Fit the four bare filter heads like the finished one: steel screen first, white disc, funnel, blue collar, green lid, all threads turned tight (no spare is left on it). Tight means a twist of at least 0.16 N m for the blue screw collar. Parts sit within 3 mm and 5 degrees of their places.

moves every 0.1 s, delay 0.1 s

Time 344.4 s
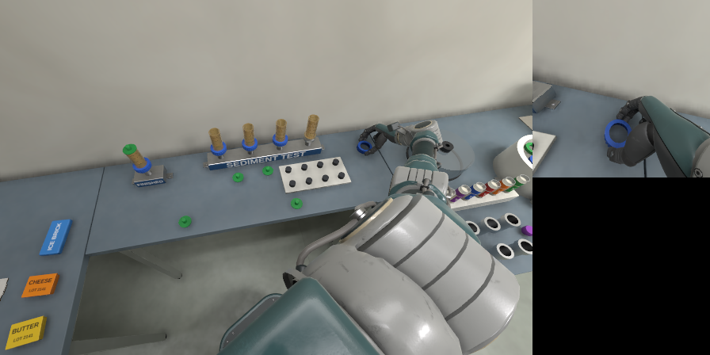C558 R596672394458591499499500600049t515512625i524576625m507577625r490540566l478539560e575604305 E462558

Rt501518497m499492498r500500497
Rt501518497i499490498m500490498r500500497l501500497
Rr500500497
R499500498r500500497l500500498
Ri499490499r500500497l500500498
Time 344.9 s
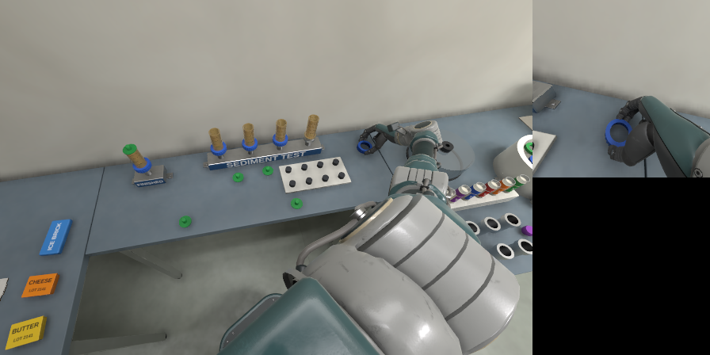C558 R596673394458591499499500600046t515515624i524575625m507576624r490540561l479539555e575604306 E462558

hold
Rr500501497l500501498
hold
hold
Rr499501499l500501499
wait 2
Rr500501499l500501499
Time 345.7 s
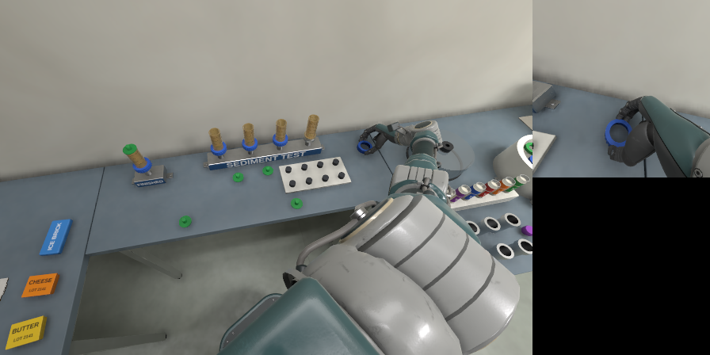C558 R596673394458591499499500600046t515514624i524575626m507576624r490541557l478541552e575604306 E462558

R498496497
R498491497
R498479498
R498464498501500500500
R493454497501499500500
R487449497500497501500
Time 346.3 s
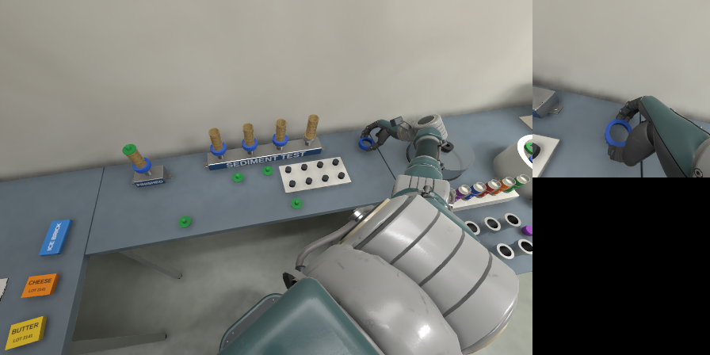C558 R595663394458591500499500600046t515514624i524575626m507576625r490542556l478542551e577608298 E462558

R480448499500494501500
R472451499500492500500
R465457499500490500500
R459462499500488501500
R454467499500487501500
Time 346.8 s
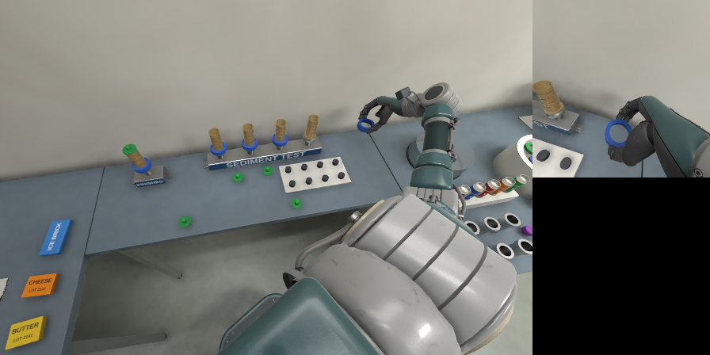C558 R581638394459591494486500599046t515514624i524575626m507576625r490542556l478542551e579607297 E462558

R450473499500486500500
R448479499500485500500
R446484499500485501500
R447490499500485501500
R449495499501487501500
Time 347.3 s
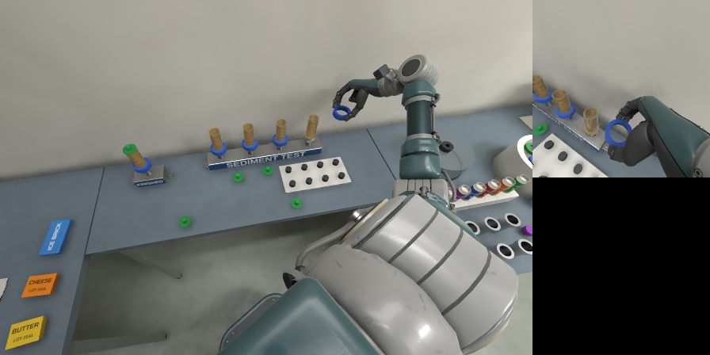C558 R555627393461591483461500592046t515514624i524575626m507576625r490542556l478542551e575607303 E462558

R459500499501490501500
R471505498500494500500
R484506498
hold
hold
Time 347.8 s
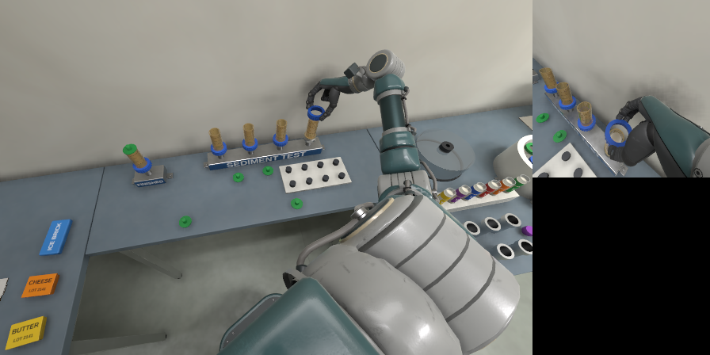C558 R539629393464591478449500586046t515514624i524575626m507576625r490542556l478542551e571608305 E462558

hold
hold
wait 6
R500500499
hold
hold
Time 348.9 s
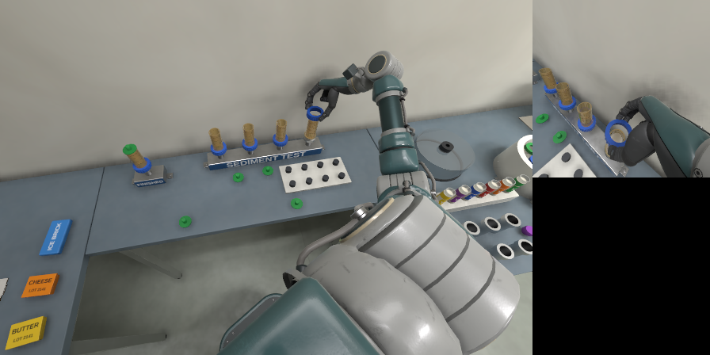C558 R539629393464591479449500586046t515514624i524575626m507576625r490542556l478542551e570608305 E462558

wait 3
R500499498
hold
hold
R501504499497500507500
R503508499494500513500
R503510499495500512500
R501508499498500507500
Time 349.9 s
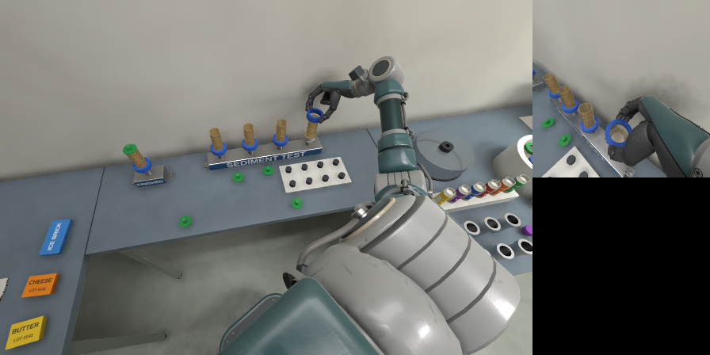C558 R540631393452584474450498586046t515514624i524575626m507576625r490542556l478542551e569608306 E462558

R500507498499500502500
R500505498
hold
R499501498
R498500498
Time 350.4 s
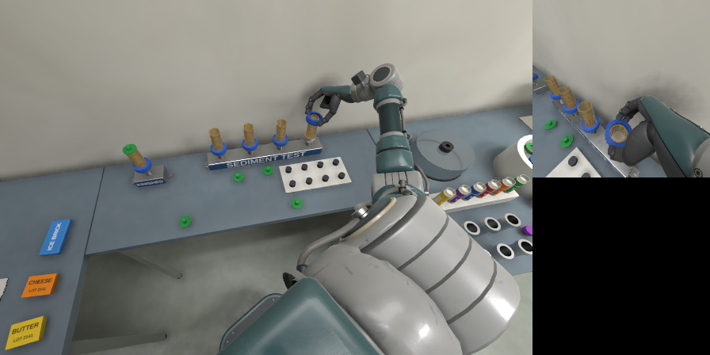C558 R540634393451583473450498586046t515514624i524575626m507576625r490542556l478542551e568609306 E462558

R497500497
R498500497501500499500
R499502498
R500503498502500497500
R500504498503500496500
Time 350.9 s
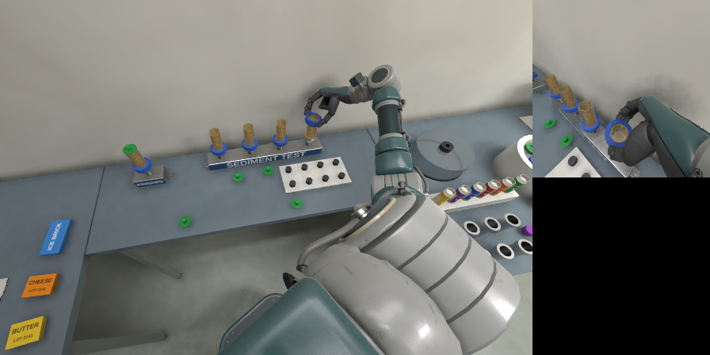C558 R539635393452584474450498586046t515514624i524575626m507576625r490542556l478542551e568610305 E462558

R499502498502500497500
hold
R500499499
hold
hold
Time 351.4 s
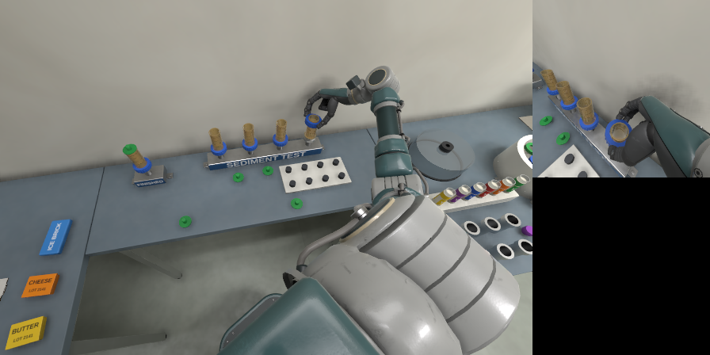C558 R539636393455586475449498586046t515514624i524575626m507576625r490542556l478542551e568610305 E462558

hold
R499502498502500496500
R499505498504500493500
R499511498503500493500
R499517498502500495500
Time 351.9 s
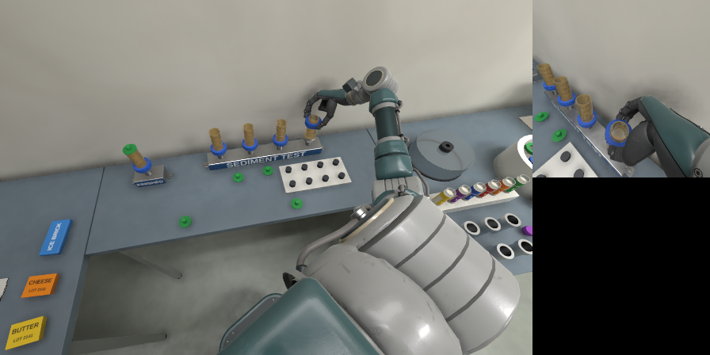C558 R539639393461589478449499586046t515514624i524575626m507576625r490542556l478542551e568611303 E462558

R499520499
R499519499
R500514499
R500509498
hold
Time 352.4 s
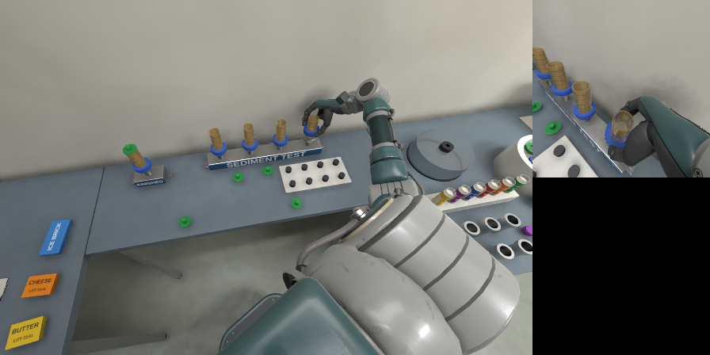C558 R539648393463590479449499586046t515514624i524575626m507576625r490542556l478542551e567613302 E462558

hold
R500499499
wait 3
R499501498t500518498i499490498m500492499r500501500
R499503498
R499506498
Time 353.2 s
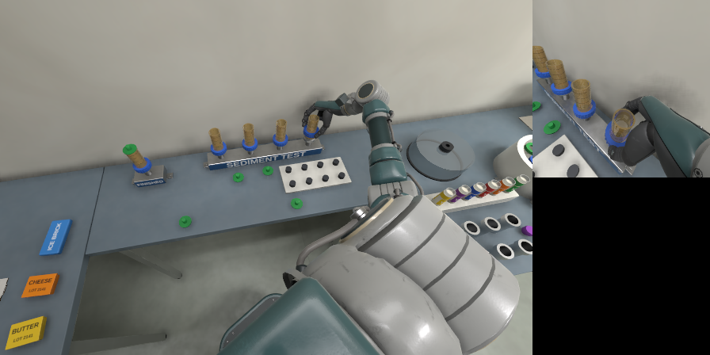C558 R539649393463590479449499586046t514514624i524574625m507576625r490543556l478542551e567613302 E462558

R500506499
R500506499
R500505499
R499503498501503500500
R500501498501507500500
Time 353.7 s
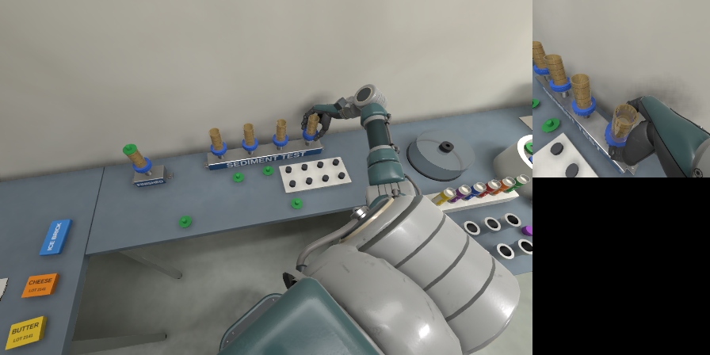C558 R539652393463590480450499587046t514514625i524574625m507576625r490543556l478542551e566614301 E462558

R501500498500512500500
R501500497500517500500t502518497
R501500497500519500500
R501500497500519500500
R500500497500515500500
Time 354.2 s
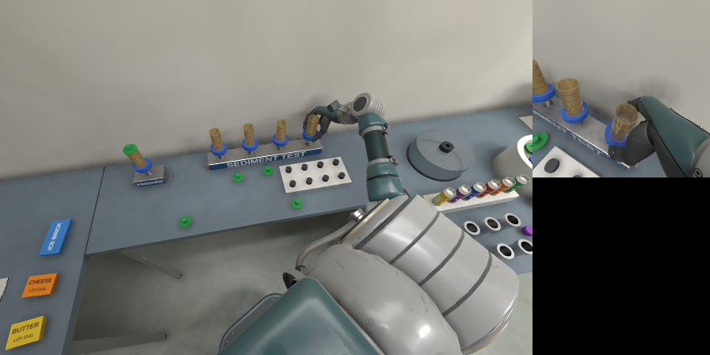C558 R539652393459591491477499597046t514514624i524575625m507576626r490543556l478542551e565620293 E462558

R500500497500511500500
R500500498500507500500
R500500498500504500500
hold
hold
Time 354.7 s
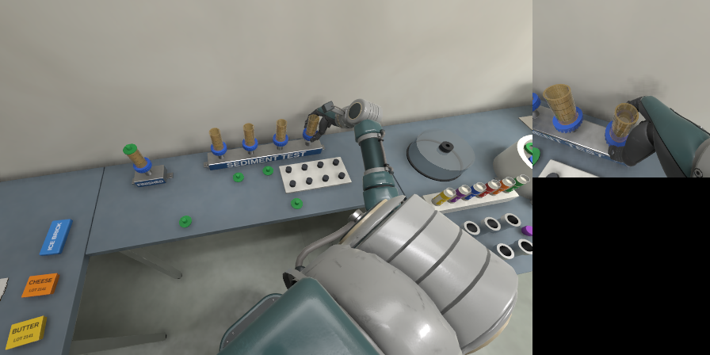C558 R539652393458591496489499599046t514515624i524575625m507576626r490543556l478542551e564622290 E462558

hold
R501500497500511500500
R501500496500524500500t503517498i498490498
R501500495500537500500e467522478
R500500495499546500500e449525480
R500500495499551500500e434522486
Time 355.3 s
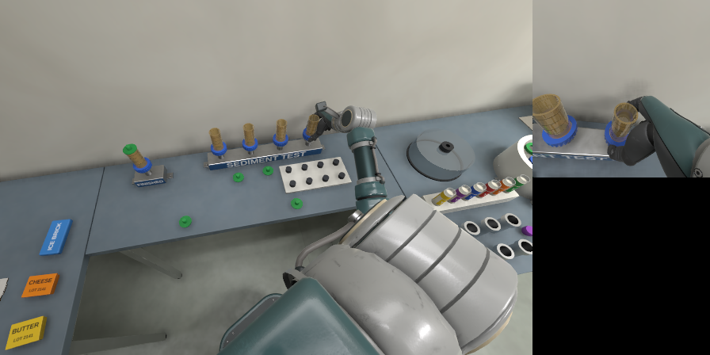C558 R539652393459591512527499596046t516515625i524575625m507576626r490543556l478542551e551630281 E462558

R499500495499552500500t500517497i498489498m499491497e439513495
R499500495499553500500e441505504
R498500496499555500500e436497515
R497500496499555500500e439489526
R496499497499547500500t499520497i499491498m500493499e466486530
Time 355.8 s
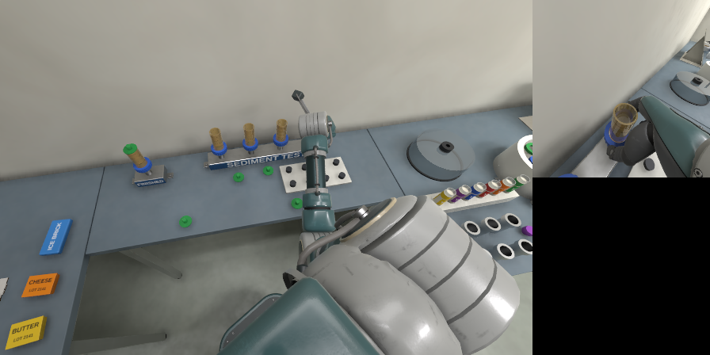C558 R540652393486590540594500533046t516513625i523574625m507575624r490543556l478542551e519631285 E462558

R497499498499537500500e492487530
R499499499499524500500e503490524
R500499499500514500500
R500499498500506500500
hold
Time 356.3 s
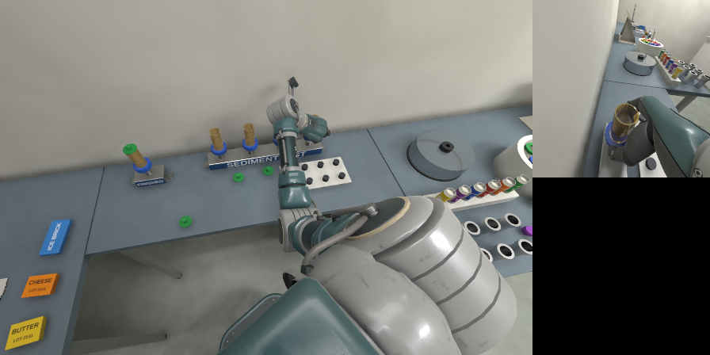C558 R540652393507590542599500484046t514514624i524574625m507576625r490543556l478542551e517627294 E462558

hold
R500500499500499500500t501513499i499494499m500494499
Rt500504500i500498500m500498500
R500499498t500499500i500501500m500501500
R500499498500498501500t500499500i500502500m500502500e508501500
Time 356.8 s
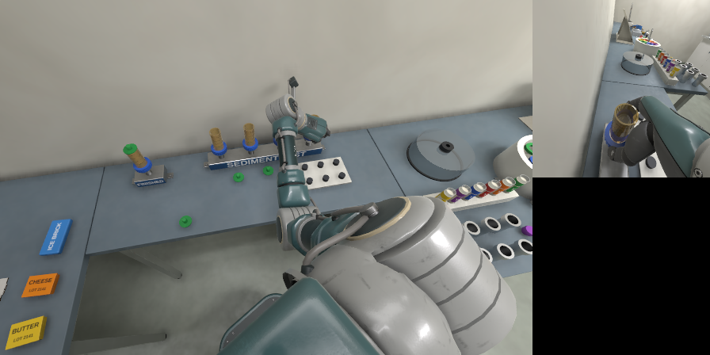C558 R540652393507591542599499484049t515512625i524575625m507576625r490543556l478542551e517627295 E462558

R501499499500488501500t500499500i500502500m500502500e525506493
R502499499501476500500t500498500i500502500m500503500e544510485
R503498499501460500500t500495500i500507500m500506500r500499502l500499501
R503498499501448500500l501498503e566506470
R503498500501443500500t500499500m499504500r500498506l501498506
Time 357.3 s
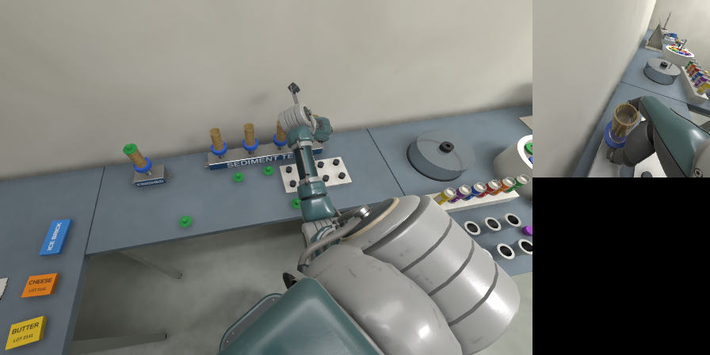C558 R540653393485591539593500536060t515508625i524582625m507583625r490542558l478541552e539631285 E462558

R502498501501444500500t500502500r500499504l500500504
R501497503501447501500l500499502e572476496
R500497503502450501500r500500502l500500502
R500497502502452501500
R499498502501454501500r500500502
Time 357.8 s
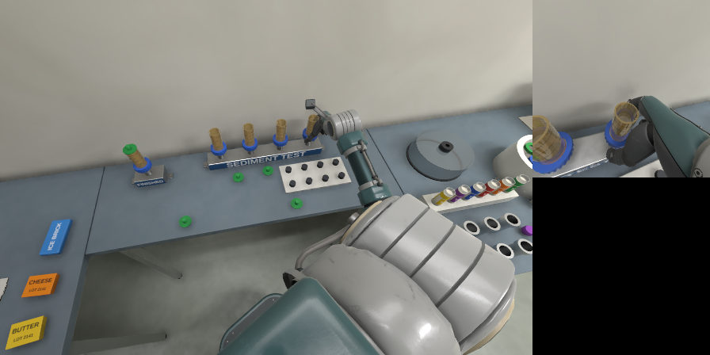C558 R539653393459591510526501597060t515509625i524583625m506584625r490541563l478540558e573619283 E462558

R499497503501455500500r500500502l501500501e528464531
R499497504501459500500r500500502
R498497503502465501500l500500501
R499497502501475501500r500499501l500499501
R499498500501484501500
